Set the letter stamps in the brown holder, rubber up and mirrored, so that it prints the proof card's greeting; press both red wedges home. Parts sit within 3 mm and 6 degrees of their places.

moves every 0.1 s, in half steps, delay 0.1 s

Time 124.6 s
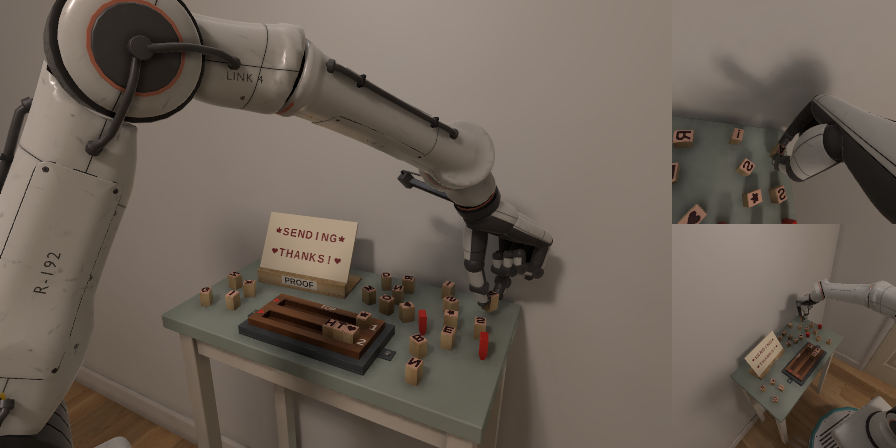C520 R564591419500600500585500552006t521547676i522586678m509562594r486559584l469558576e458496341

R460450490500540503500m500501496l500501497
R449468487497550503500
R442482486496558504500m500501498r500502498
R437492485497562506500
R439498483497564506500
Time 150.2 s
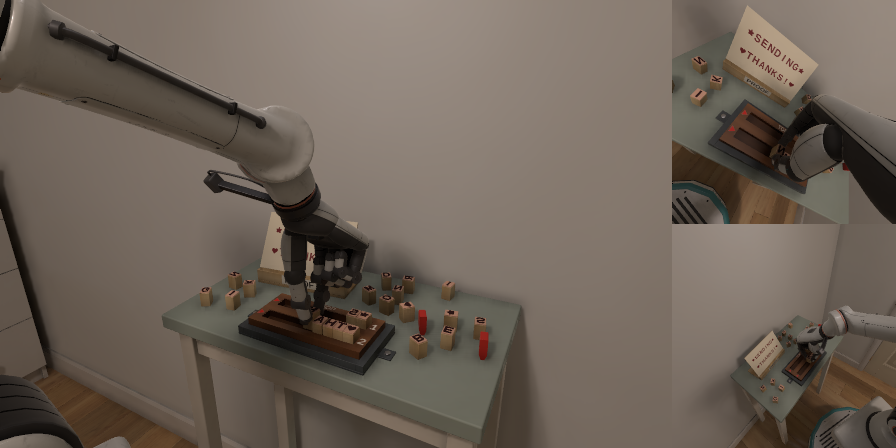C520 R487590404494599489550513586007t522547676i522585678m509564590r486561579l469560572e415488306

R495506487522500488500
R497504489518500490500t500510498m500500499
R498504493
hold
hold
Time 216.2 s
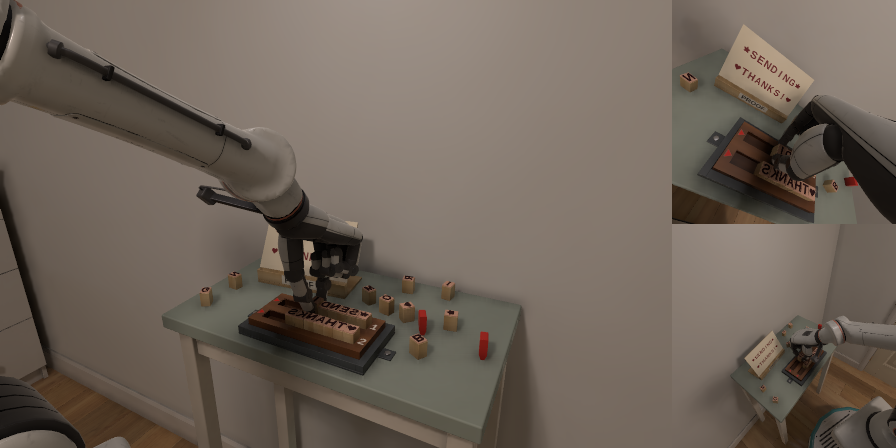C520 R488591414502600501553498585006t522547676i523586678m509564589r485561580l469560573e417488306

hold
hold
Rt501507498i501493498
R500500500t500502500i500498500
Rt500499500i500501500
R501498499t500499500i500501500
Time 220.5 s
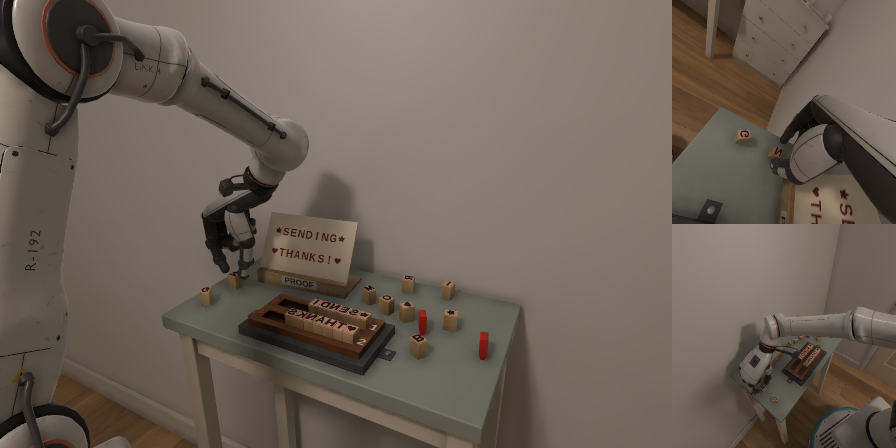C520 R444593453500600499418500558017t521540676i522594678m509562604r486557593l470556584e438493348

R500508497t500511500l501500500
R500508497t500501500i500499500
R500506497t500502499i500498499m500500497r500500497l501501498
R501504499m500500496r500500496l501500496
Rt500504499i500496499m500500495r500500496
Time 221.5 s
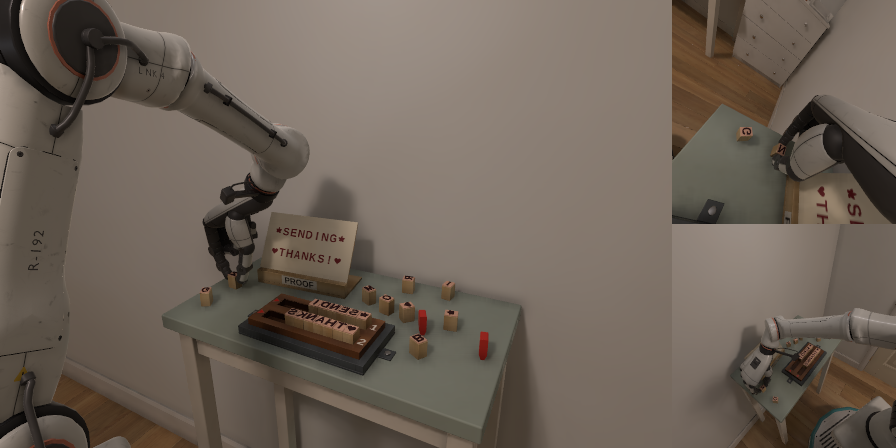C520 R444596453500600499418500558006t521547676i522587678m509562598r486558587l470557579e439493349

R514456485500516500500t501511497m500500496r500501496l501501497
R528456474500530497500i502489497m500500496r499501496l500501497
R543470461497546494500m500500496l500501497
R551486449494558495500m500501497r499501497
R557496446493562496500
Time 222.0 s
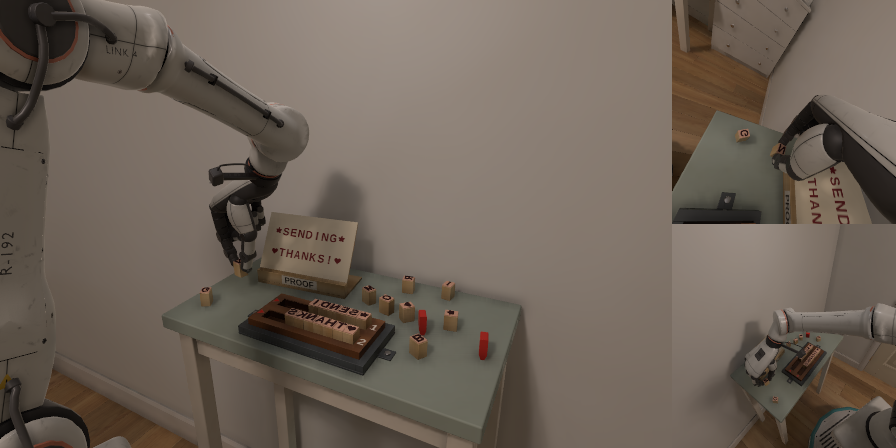C520 R450587447502600498434503575005t521548676i522586678m510563592r486559581l469559574e435489338

R558498447493564496500
R561498447493564496500
R558498447493564496500m500501499r500502499l500501499
R559498446490564496500
R561498447490564496500
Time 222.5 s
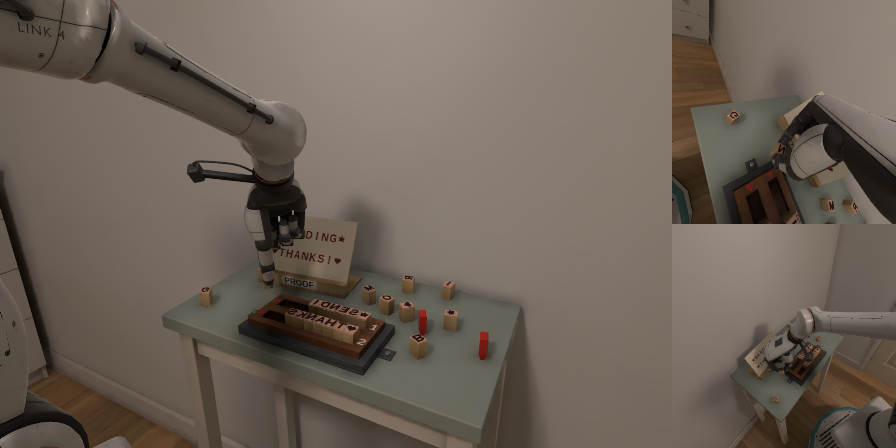C520 R466587433499600490489510599006t521548676i522586678m510564590r486560580l469559573e428487322

R561498447490562499500
R557498452492558500500
R547500459493546499500
R533502471494532497500
R518506484496518499500
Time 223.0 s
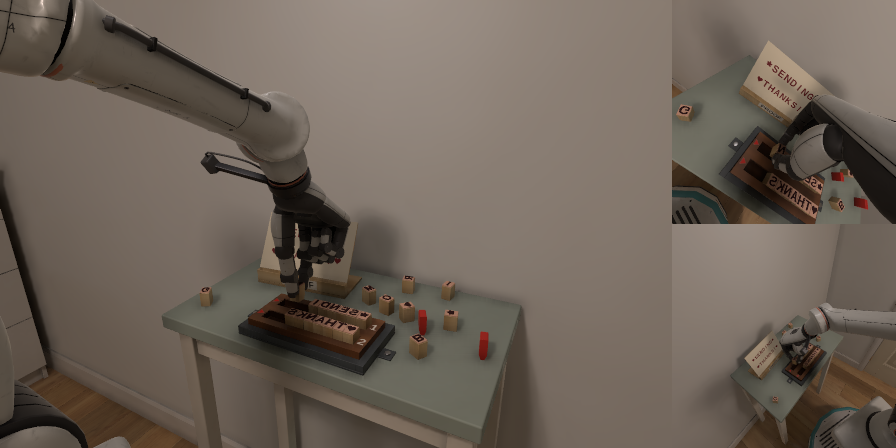C520 R481587420491598485543517589006t521548676i522586678m510564589r486561579l469560572e424486315

R505508494
hold
hold
R501498499499500499500
R501500499499500499500
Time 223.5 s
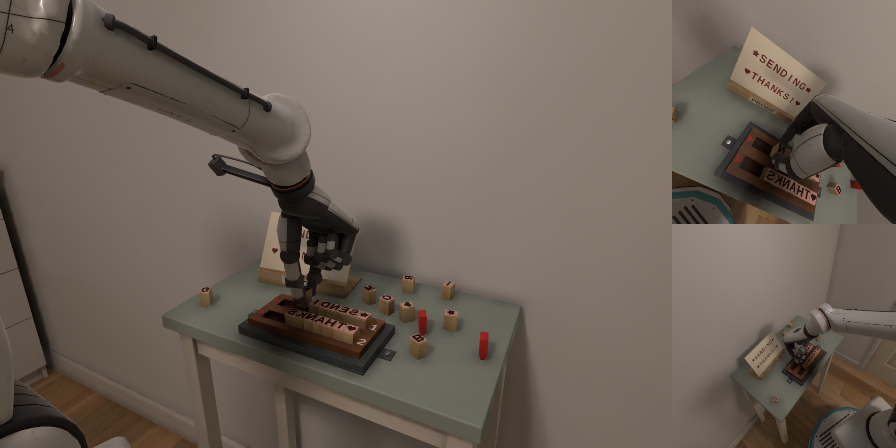C520 R483588418490598484550519585006t521548676i522586678m510564589r486561579l469560572e424486315

hold
hold
hold
R500500497
R503502494504502498500
R504504493506504497500
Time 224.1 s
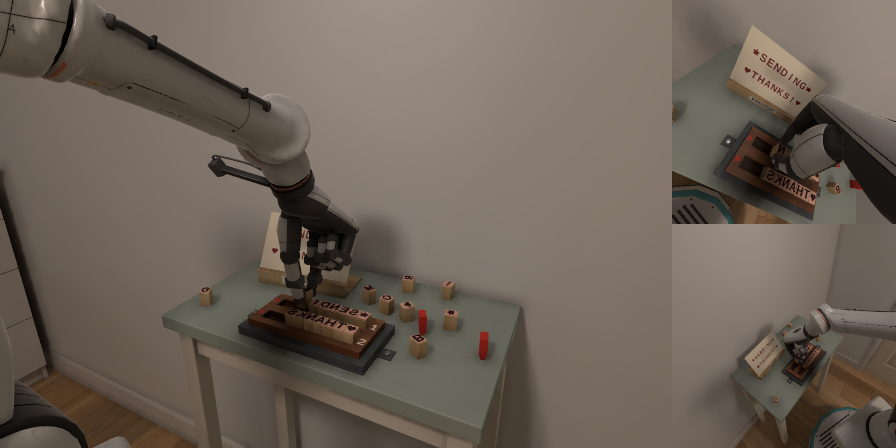C520 R484589418491598485551518584006t521548676i522586678m510564589r486561579l469560572e424487315

R503506497
R503508500503500497500
R500508497507500496500
R497506492515500493500
R495502487521500490500
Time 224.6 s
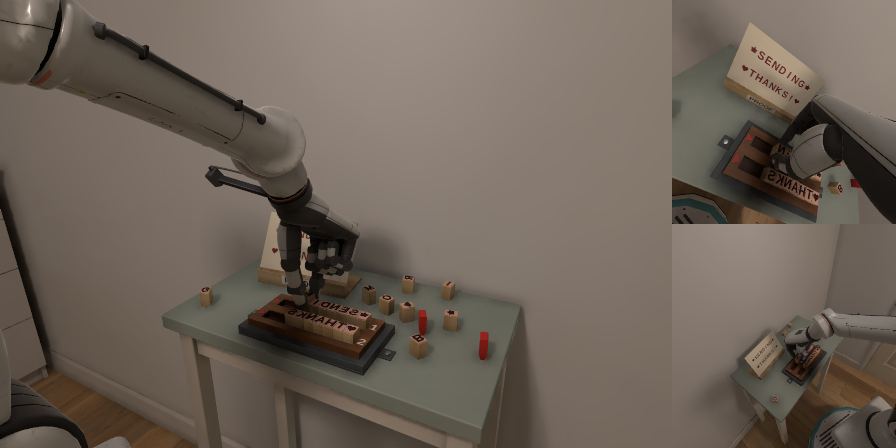C520 R484591417495600492552510585006t521548676i522586678m510564589r486561579l469560572e421487312

R497502486519500488500t502511497i501490497
R498500490513500493500
R498500496
hold
hold
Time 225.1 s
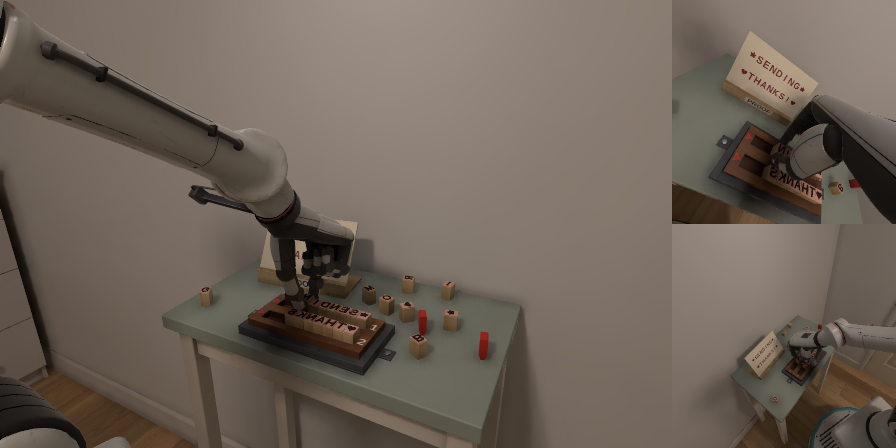C520 R484591416500600501552499585006t522548676i522586678m510564589r486561579l469560572e417488306

R500500497t501508498i501493498
R500502497t500502499i500498499
R500500500t500499500i500501500
Rt500498500
R501496501t500497500i500501500
R501494501t500497500i499502500
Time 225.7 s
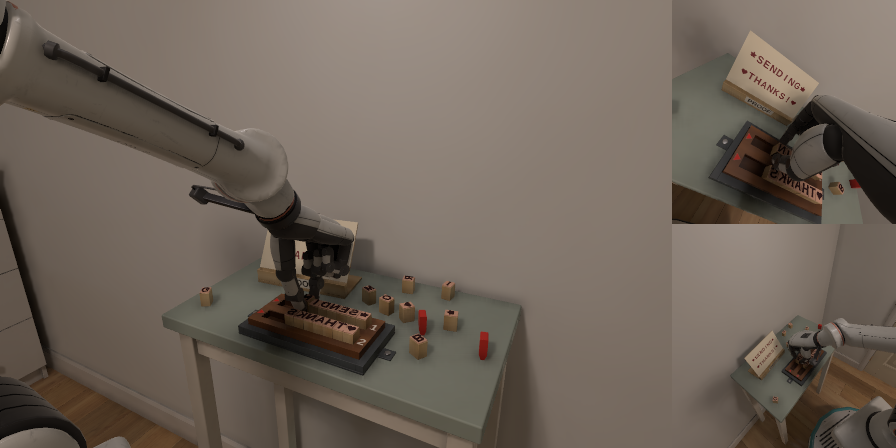C520 R484592416500600501552499585008t521547676i522588678m510564589r486561579l469560572e417488306

R501486501t500494500i499505500m500500503r500499502l500499502
R501474499t500497500i500503500m500497506r500498506l501497504
R506462500t500493500i500506500m499498510r500498505l501497508
R516456501m499500507r500498509l501499504
R541470509t500495500m499501506r500500505l501500502
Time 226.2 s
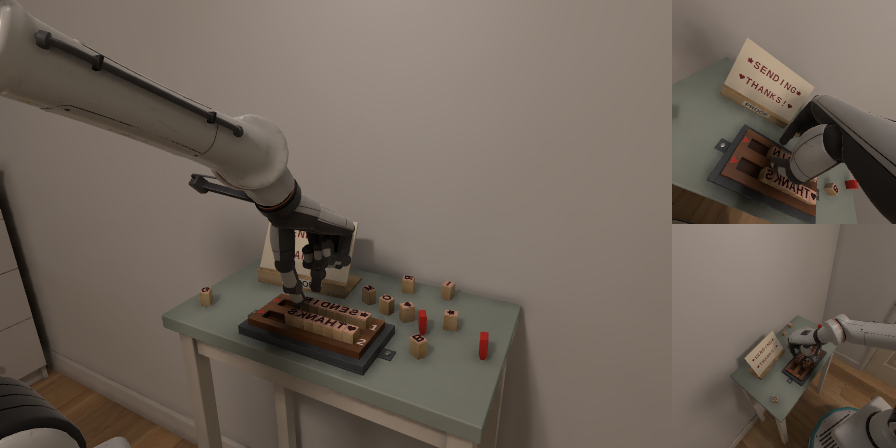C520 R485585417500600502552499585018t521539676i522595678m509562598r486559585l469557578e416488305

R571488515500502503500m500500503r500501505l501500502
R598500521505508510500m500500503r500500503
R615500524512516517500m500500503l500500502
R622502522519524524500m500500503r500499502l500500502
R625502519525532529500m500500503r500499502l500500502
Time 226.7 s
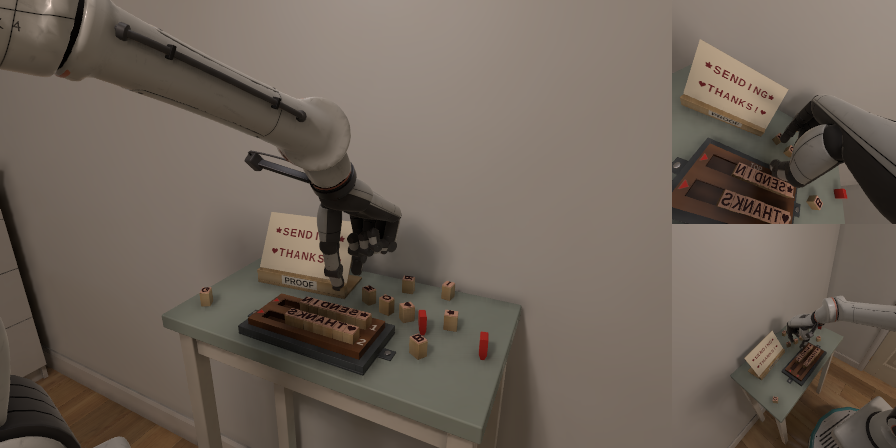C520 R508582423490599507559500581023t521536676i522597678m509562603r486558592l469557581e431487323

R624502518531534529500m500500502l501500502
R621502518532534527500l501499502
R615506518532534525500
R604510516530532520500
R575520511524524512500
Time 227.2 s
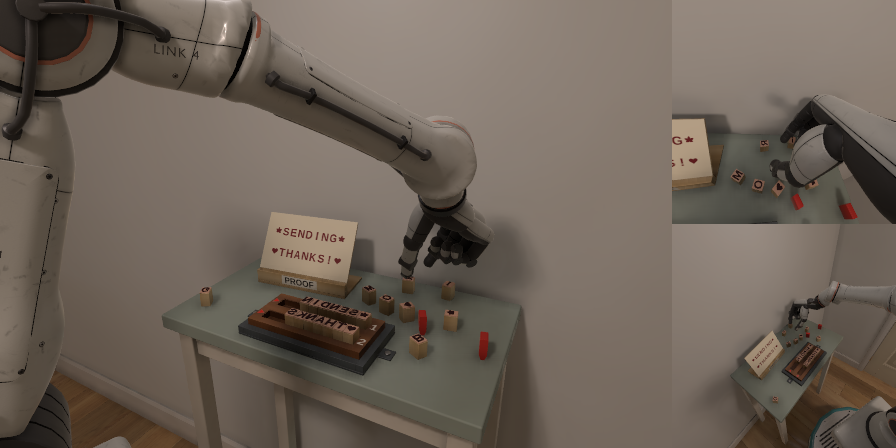C520 R540583431470587538580501560023t521536676i522597678m509562605r486557594l470556584e454493334

R547530506517516508500
R518530504509510503500
R504522501
hold
hold
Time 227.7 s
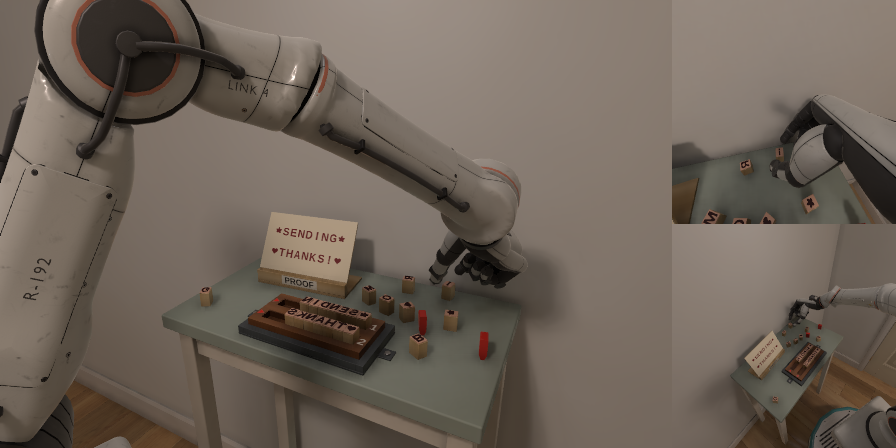C520 R549589433469581550585501552023t521536676i522597678m509562605r486557594l470556584e461496336

R499498499
hold
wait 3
R496498499
hold
hold
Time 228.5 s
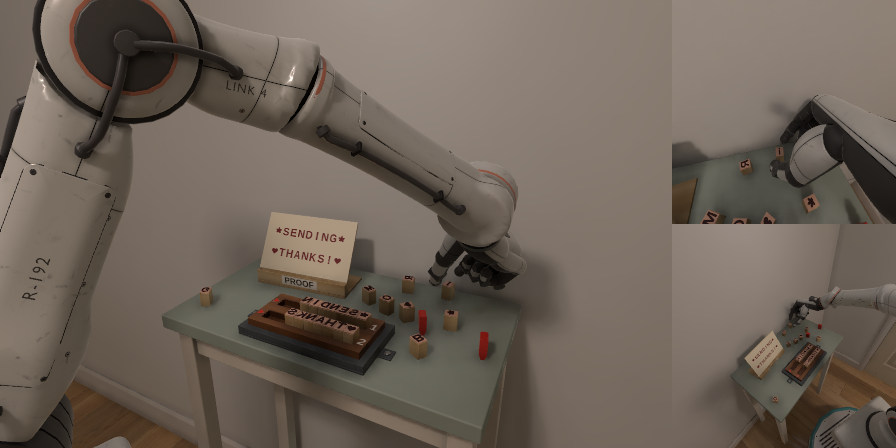C520 R549589433470581550586500552023t521536676i522597678m509562605r486557594l470556584e460495336

hold
R499496499500504500500
R499496499500508500500
R497498500497516497500
R494500500496524496500
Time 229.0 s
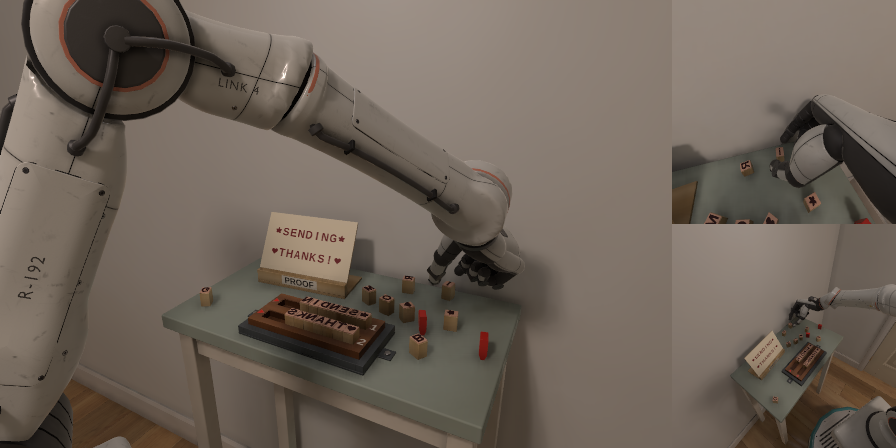C520 R549589433472581551588500547023t521536676i522597678m509562605r486557594l470556584e459495336

R494498500496526496500
R496496499494526497500
R496496502496524499500
R496496502496520499500
R497498500496518499500
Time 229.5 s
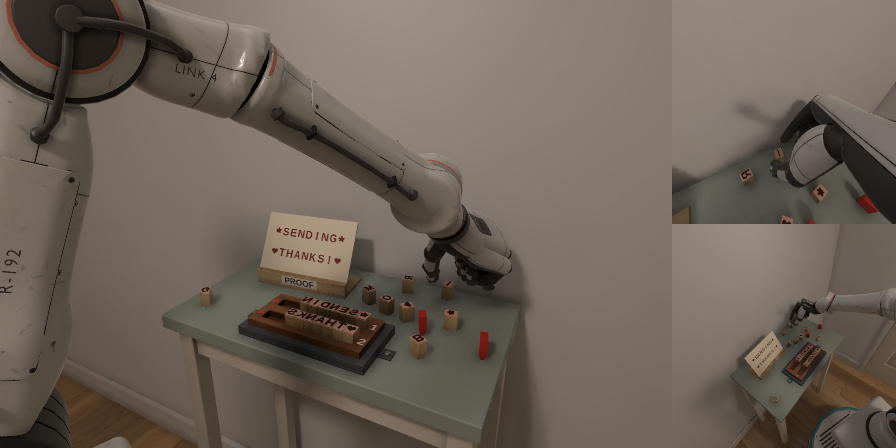C520 R549589434486584553597500525023t521536676i522597678m509562605r486557594l470556584e451492335

R497498503497518497500
R497496503497516497500
R496496502497514500500
R497498500497514500500
R496500502497514500500
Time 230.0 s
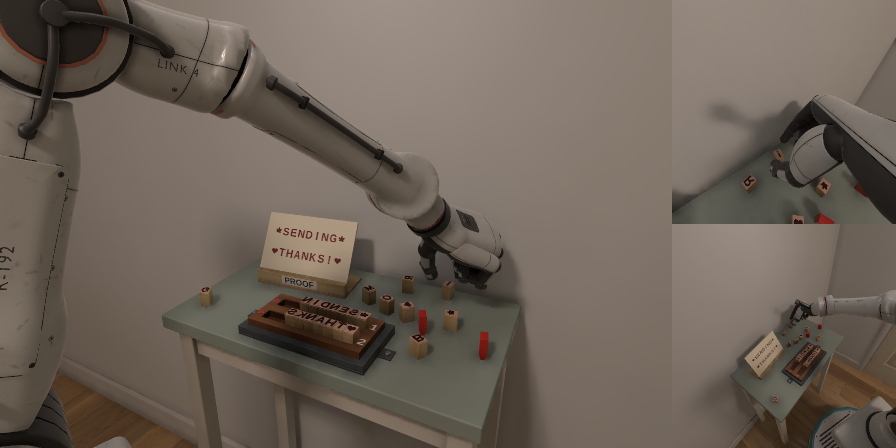C520 R549589434496586551600500508023t521536676i522597678m509562605r486557594l470556584e447491335

R496498502497514500500
R496498502496518502500
R497498500496520502500
R497498500494522500500
R499498501494526500500
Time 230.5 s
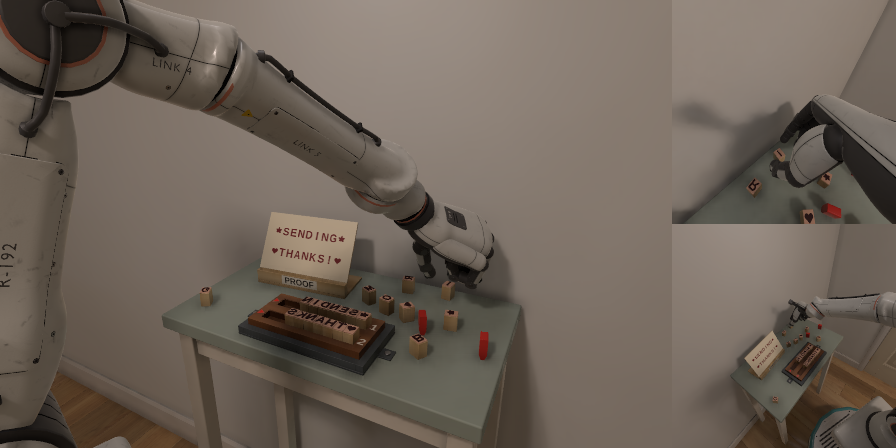C520 R549589434503587548600501493023t521536676i522597678m509562605r486557594l470556584e446491337

R497498506494532500500
R497498506493540502500
R499498504492542503500
R499498504492540503500
R497502503493528502500
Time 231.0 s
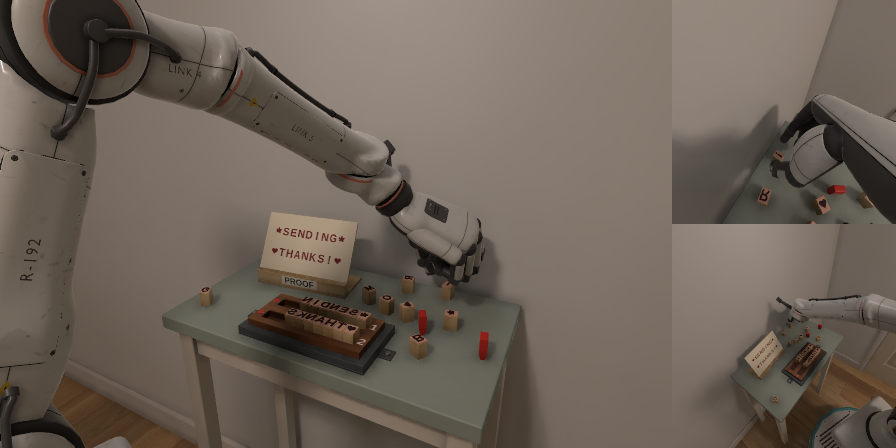C520 R549589435517590539591500459023t521536676i522597678m509562605r486557594l470556584e447493343

R497506500496514502500
R499508499
hold
R499500499500500500500
hold
R500498497
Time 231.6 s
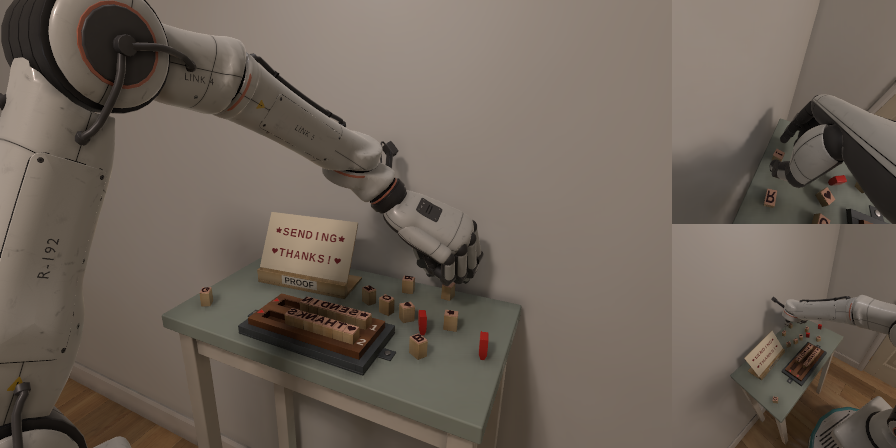C520 R549590435521591535587500450023t521536676i522597678m509562605r486557594l470556584e448495348

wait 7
R500500497t500502501i500497500
R501502496500502500500t500502500i500496499m500500499r500500499
R501506496500504500500t500501500i499498500m500500501r500499500
R501508499t500502500i500498500m499500500r499500500
R500510500t500504499i500497499m500500497r500500497l500500498
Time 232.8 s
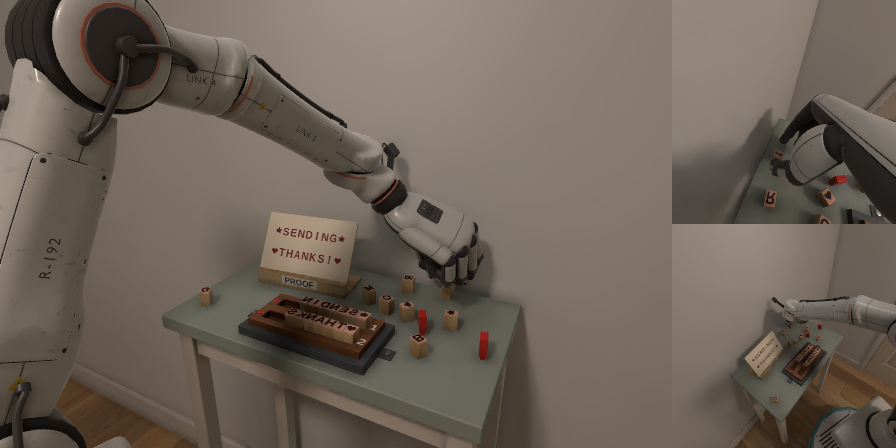C520 R550591435521591535586500449019t521538676i522594678m509562605r486557593l470556584e449495349

R499508499t500503500i500497500m500500501r500501500l500500501
R497508497t500502499i500497499m500500499r500500499l501500500
R498508496t500500501i500500501m500500502r500500502l501500501
R500510497t500505500i500495500
R500510497t500510501i501490501
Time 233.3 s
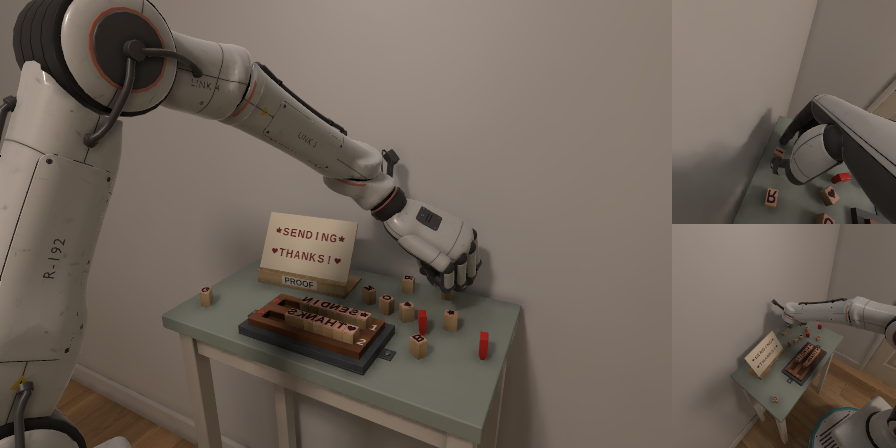C520 R550595435521591535586500449015t521541676i522592678m509562604r486557593l470556584e450496350

R499508499t500512500i501489500
R499504499t500503499i500496499m500500499r500500499l500500499
Rt500503498i500496498m500500496r500500496l500500497
Rm500499495l500500496
Rt500505499m500500495r500500496
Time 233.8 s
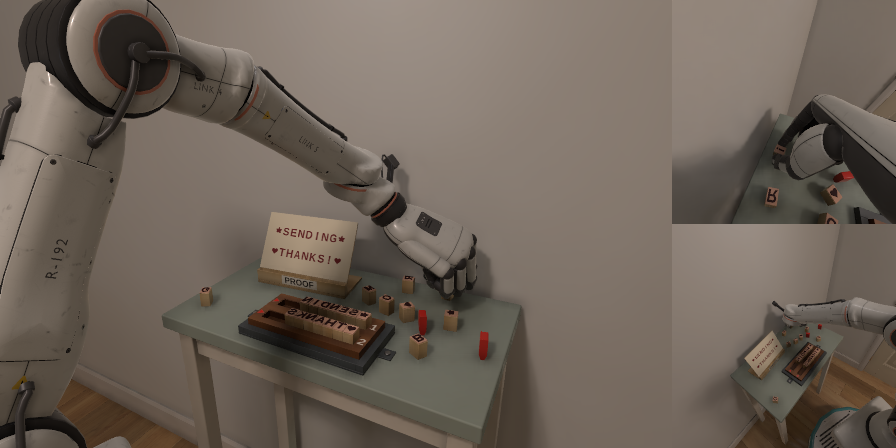C520 R550596435521591535586500449004t521548676i522584678m509562603r486557591l470556582e450496350

R500496497t501506499i501495499m500500496r500501497l500501497
R497490497501504501500t501510498i502491498m500500496r500501496l501501497
R494486495500508500500t501511497i502489497m500500496r500501496l501501497
R484488485500520500500t501511497m500500496r500501496l501501497
R472494477501534499500t501511497i501488496m500500496r499501496l500501497
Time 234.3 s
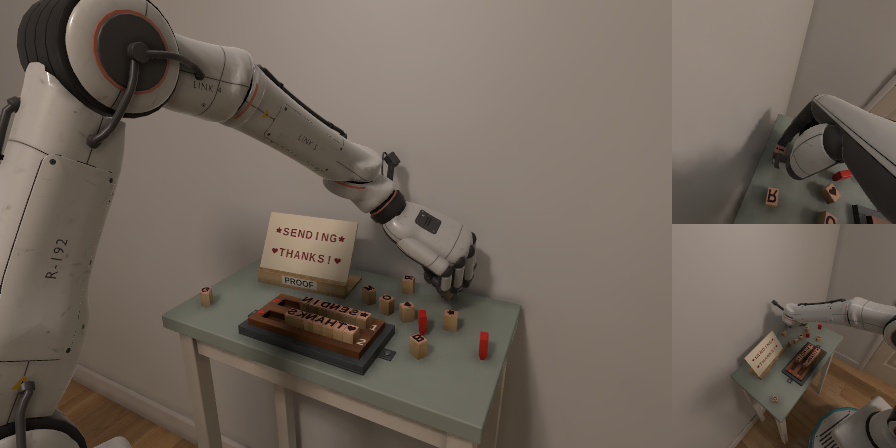C520 R549595434523591534583500445003t521549676i523583678m509562596r486558585l470557577e449496350

R468498473500542497500m500500496r499501496l500501497
R467500471499544499500m500501496l500501497
R475500479497534500500r500502498l500501498
R486498489497520500500m500501497r500502498
R496500493
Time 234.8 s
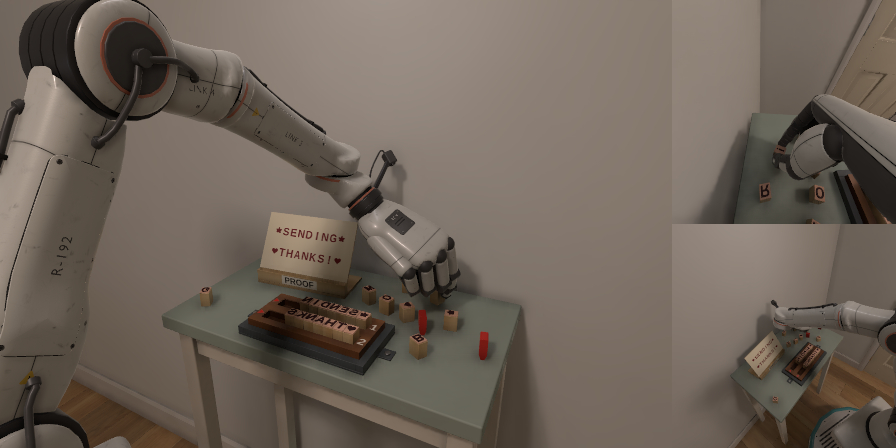C520 R542594428534591525561499421003t521549676i522583678m510563591r486559581l469559573e448497354

hold
R500498497
hold
hold
R499500499501504501500
R499504499501510501500
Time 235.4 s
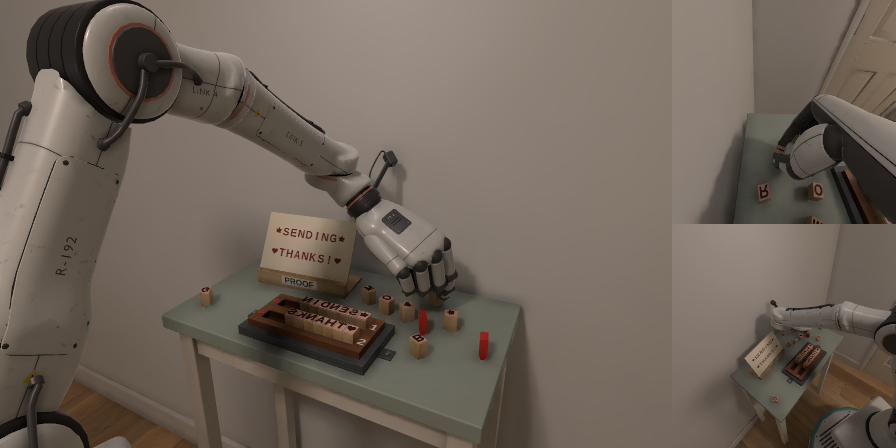C520 R542595427534591523559498419003t521549676i522583678m510564589r486560580l469559573e448498355

R500506497501510501500
R501504499
R500502497
R499502499
R499502499
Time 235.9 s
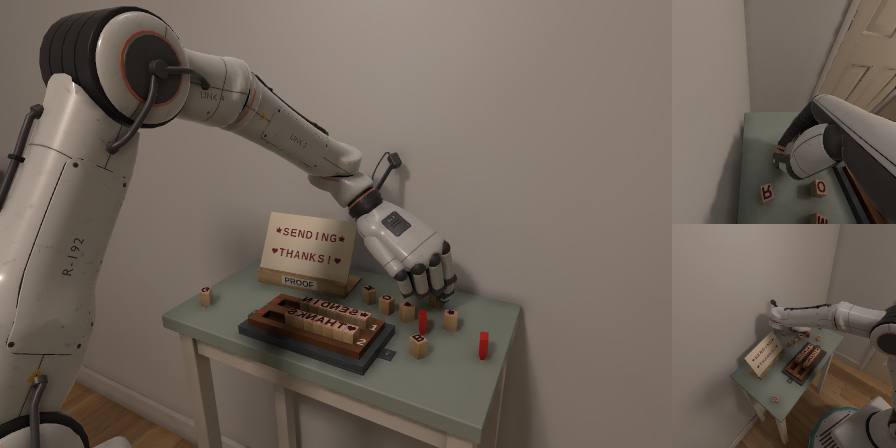C520 R542596427534591522554500416003t521549676i522583678m510564589r486560580l469559573e449499357

hold
R500498497
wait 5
Rt502510497i502491497
Rt501504499i501496499
Rt500499500i500501500
hold
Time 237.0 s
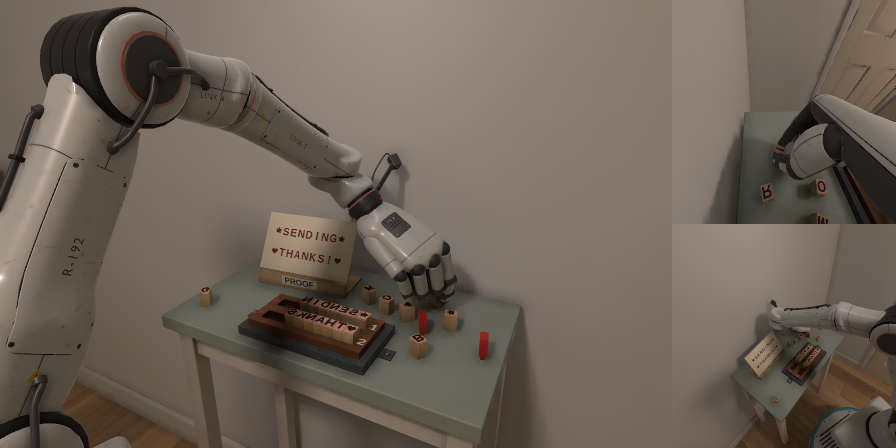C520 R542596427534591522554500416005t521548676i523584678m510563589r486560580l469559573e449499357

Rt500498500i499501500
Rt500498500i499502500
Rt500495500i499505500m500500501r500500501l500500501
Rt500495500i499506500m500500503r500498506l500500504
Rm499498509r500498505l500499505
Rm499499506r500498509l501497508
Rm499499510
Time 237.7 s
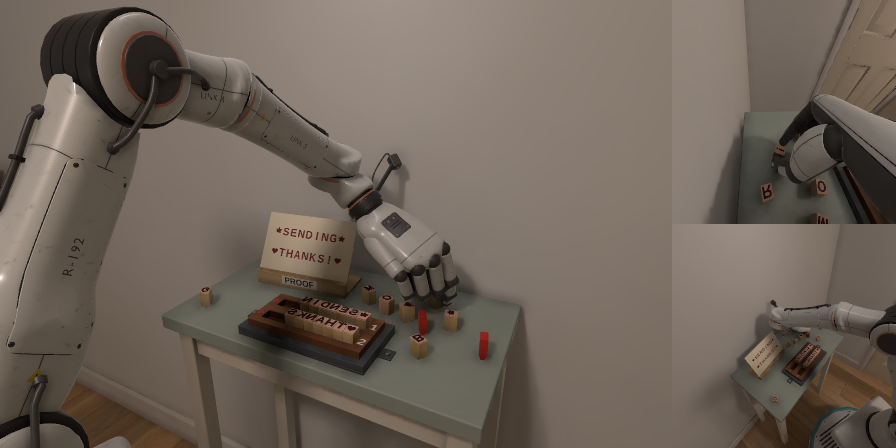C520 R542596427534591522554500416014t521542677i521592678m509562595r486558585l469558577e449499357

R500488497m500500507r500499506l501499503
R500478497500498500500t500499500i500500499m500500507r500500503l501500502
R500472497499488501500t500495500i500505499r500500503l501500502
R501470496497476506500i500505500m500501503
R503478497493460510500l500499502
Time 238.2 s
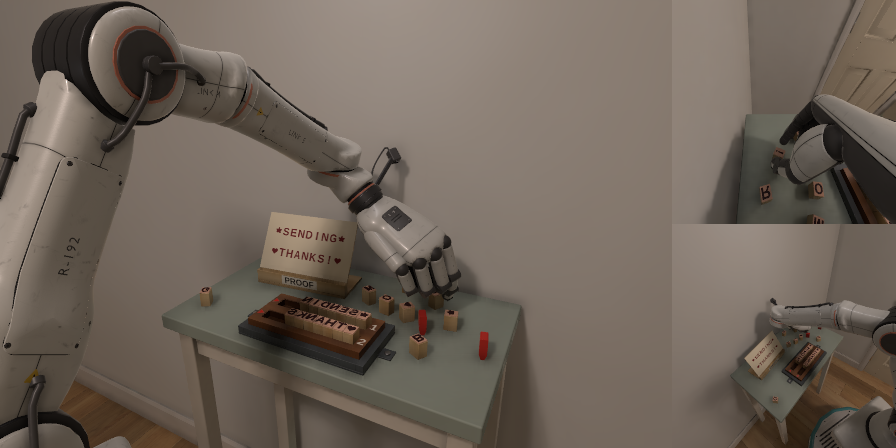C520 R542593427533592522557499418016t521540676i522593678m509561604r486557593l470556583e448498355

R506490497490448510500
R506496497488440510500
R504496498486438509500
R503496500486438506500
R504496501486438506500
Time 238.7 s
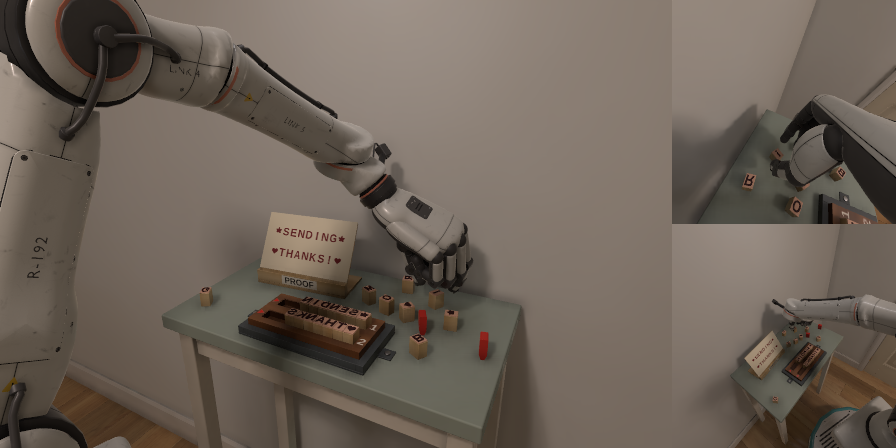C520 R542591428510597523592500460022t521537676i522597678m509562605r486557594l469555585e445492343

R504496501485438505500
R504494501484438502500
R501496501484438499500
R501496501484440496500
R500498503487444496500
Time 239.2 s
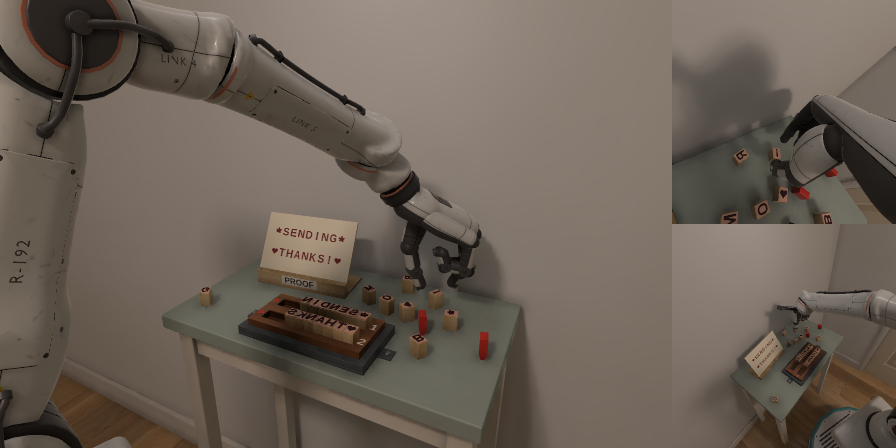C520 R542590428498599510599501513022t521537676i522597678m509562605r486557594l470555585e446492340

R500498503490450496500
R500498500494466495500
R501498499497482497500
R499498499500492500500
hold
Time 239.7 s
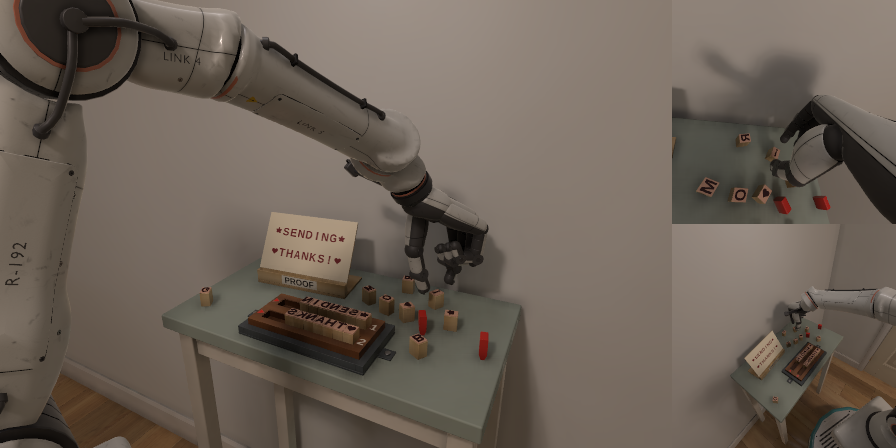C520 R542590428500600499587500550022t521537676i522597678m509562605r486557594l470555585e447492339

hold
hold
hold
R500500497t501501500i500498500
R500504497
R500508497500498500500
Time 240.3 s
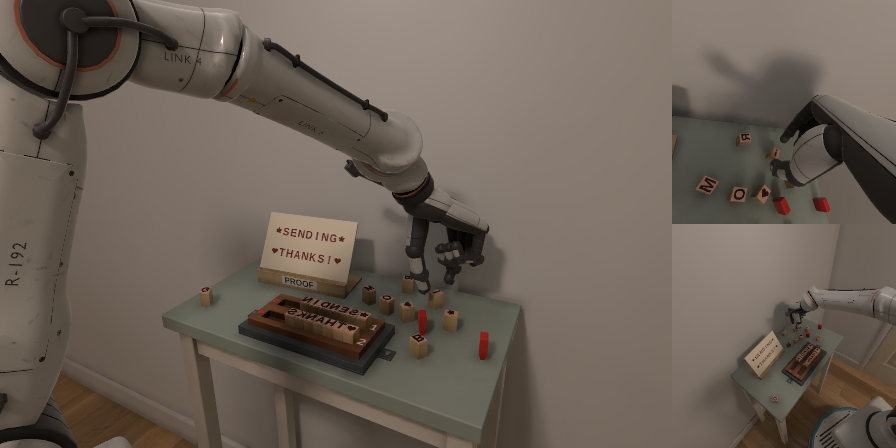C520 R542591428500600500586500551021t521537676i522596678m509562605r486557594l470555585e447492339

R500510497t500504499i500496499m500500498r500500498l501501498
R500510497t499500500i500499500m499500500r500500499l501500500
R499508499t500502500i500496499m500500498r500500498l500500498
R499508499i500497500m500500501r500500501l500500501
R499508499t500507500i500492500
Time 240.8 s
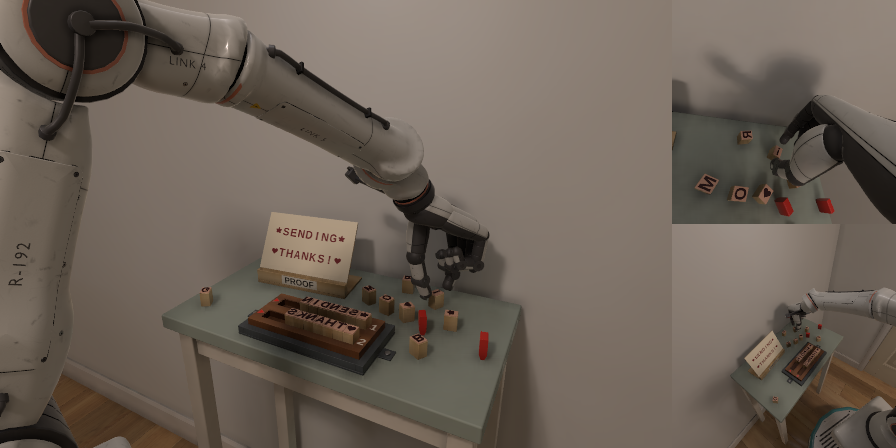C520 R543594428500600500586500551016t521540676i522592678m509562604r486557593l470555583e448492339

R499508499t500510500i500490500
R499508499t500507500i500497500
R500508497t500502499i500498499m500500499r500500498l500500498
Ri500497499m500500496r500500496l500500496
Rt500502499i500495499r500500496
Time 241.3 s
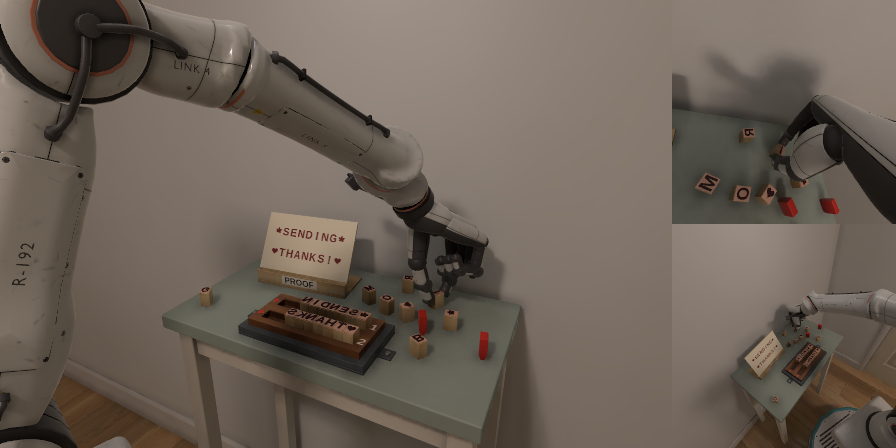C520 R543596428500600500586500551007t521546676i522586678m509562605r486557593l470556583e449492340

Rt500503500m500500495r500500496l501501497
hold
R499494499t501507499i501495499m500500496r500501497l500501498
R499484499t501511497i501491497m500500496r500501496l500501497
R494466497500504500500t501512497i501490497m500500496r500501496l500501497
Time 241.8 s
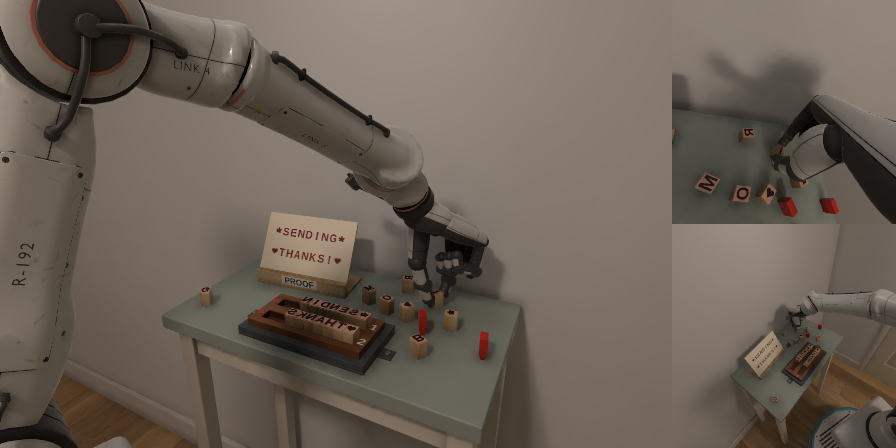C520 R543596428500600500586500551007t521546677i522585678m509563598r486558587l470557579e449492340

R486442495500514500500i502489497m500500496r499501496l501501497
R471430492499528501500m500500496r499501496l500501497
R456436488499546504500m500500496l500501497
R444452486499560504500m500501496r500501497l500501497
R440474485497566506500
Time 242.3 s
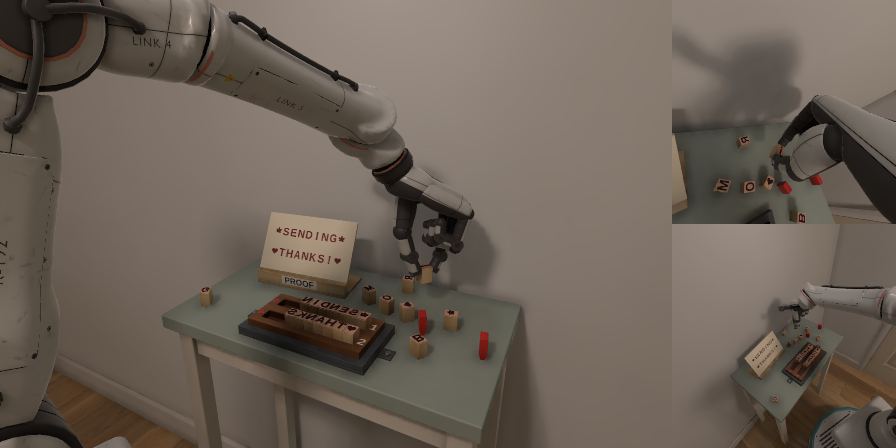C520 R535581426498600501597502526006t521546676i523585678m509563592r486559581l469559574e442490336

R439490483497568506500r500502499
R436500481497570506500
R436502481497570506500
R436500481499568507500
R436500481500568508500
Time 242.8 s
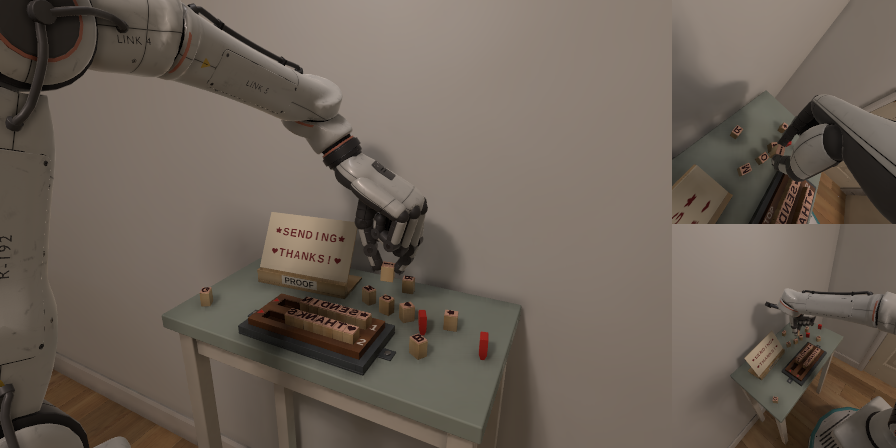C520 R518579421496600504592506461007t521546676i523585678m509564590r486561580l469559572e438490339

R436502481502570507500
R436502481500568506500
R436502481502568507500
R436502481502568507500
R434500479503570506500
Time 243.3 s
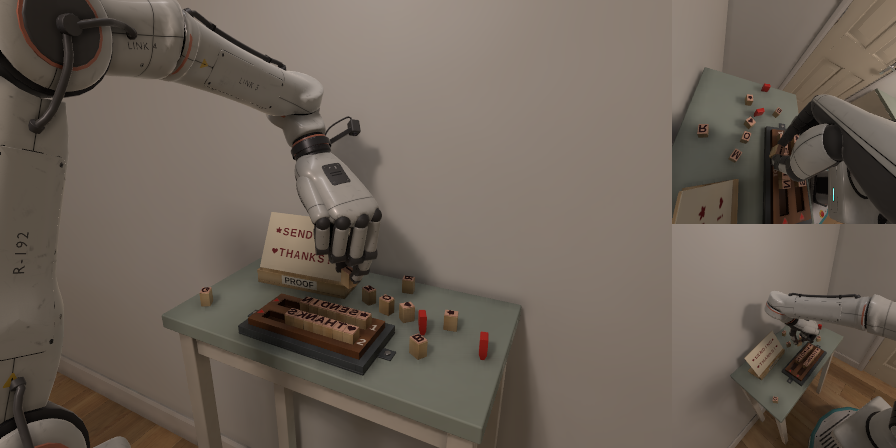C520 R500579417496599511549511414007t521546676i523585678m509564590r486561580l469559572e438491344

R432502479503570506500
R433502481504568504500
R433502481504568504500
R433500481504570504500
R439502480506564503500
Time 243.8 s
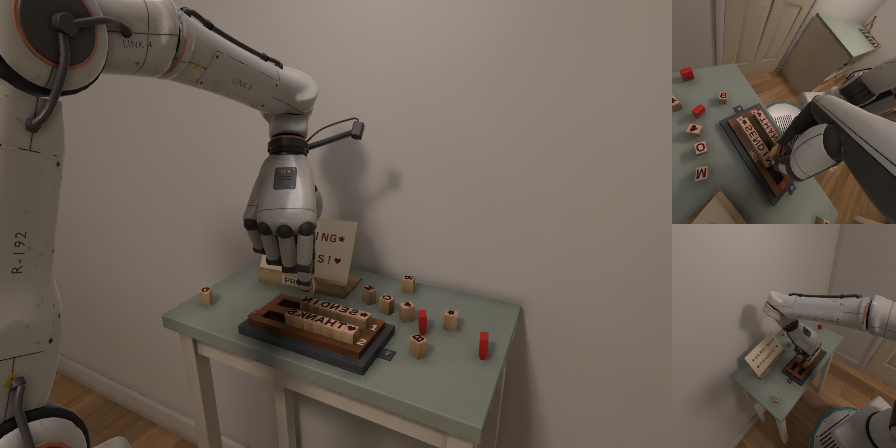C520 R483579412504599516486516402007t521546676i523585678m509564590r486561580l469559572e438491343

R447508483504554501500t502511497i501490497m500500499r499501499
R460518487503540503500
R477534492502522504500
R493540496500508503500
R499532499
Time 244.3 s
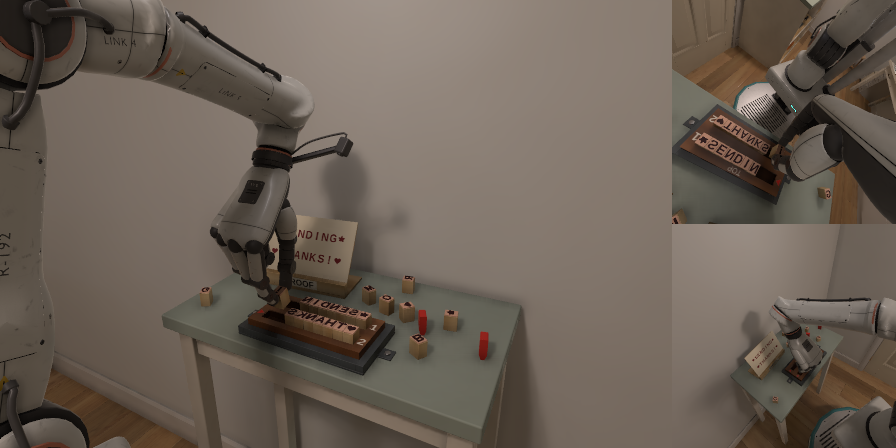C520 R472584409510598515451518415007t522546676i522585678m510564589r485561579l469559572e436490339

R499518499
R498506496501500501500
hold
hold
hold
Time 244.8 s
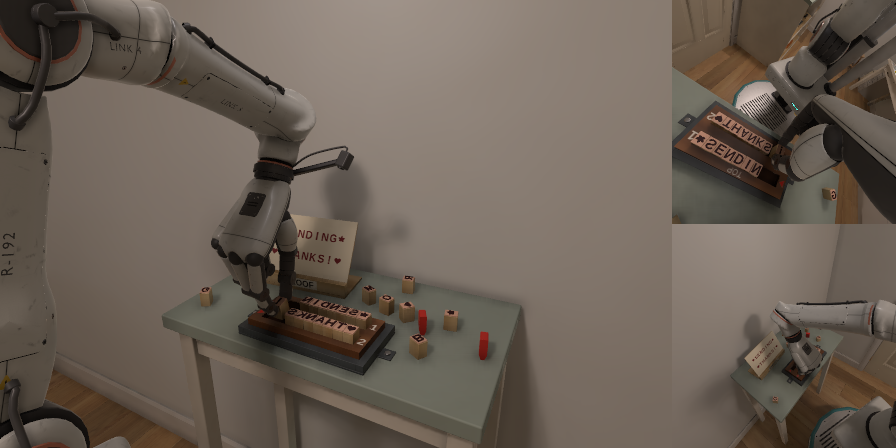C520 R472588409509598515451518415007t522546676i522585678m510564589r485561579l469559572e436490340

hold
R501500499
R506502497500500503500
R505504494499500504500
R503506494
R500506494499500501500
R501506499493500504500
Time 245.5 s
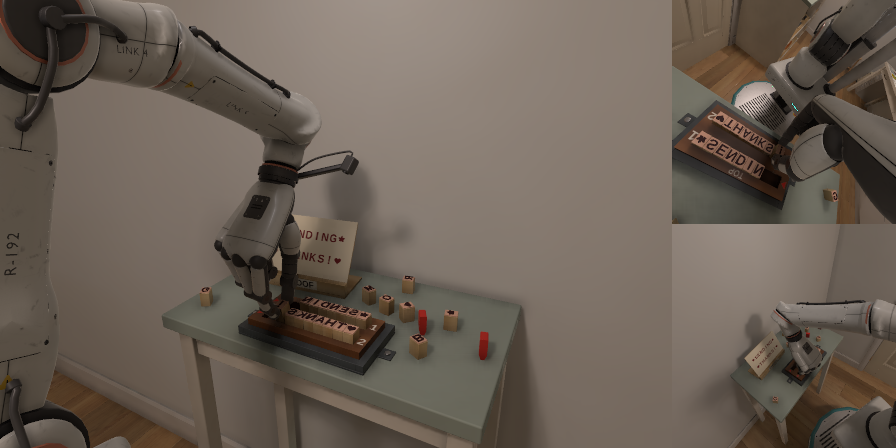C520 R473589408507599514450516415007t522546676i522585678m510564589r485561579l469559572e437490341

R506506503485500507500
R507508507479500510500
R507508507481500512500
R504508504487502507500
hold
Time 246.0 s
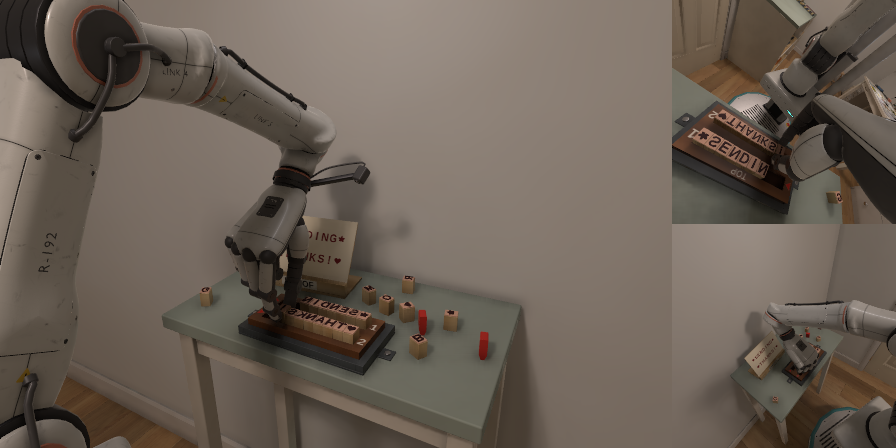C520 R474591409499600501450500413007t522546676i522585678m510564589r485561579l469559572e443495351

R500500497
hold
hold
R500500497t501506499i501495499
Rt500501500i500499500
Rt500499500i500501500
